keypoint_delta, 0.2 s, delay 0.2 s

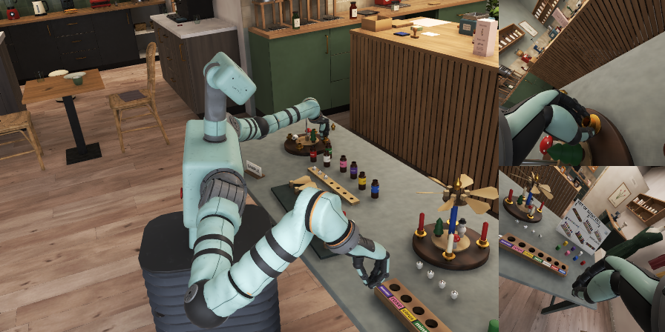R 173 617 685, 0 100 0, 100 0 1, 0, tips 12 36 104, 18 44 105, 3 41 105. L 264 868 1944, 1 100 0, -56 1 -83, 12, tips 12 -25 104, 19 -52 105, 3 -48 105. Base. Camera 928, -4 45 89, 100 10 0

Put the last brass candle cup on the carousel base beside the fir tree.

R500500500t500504499i500498499m500499499 L501510499506500511493500491t503487497i499511496m501502499 B500500500
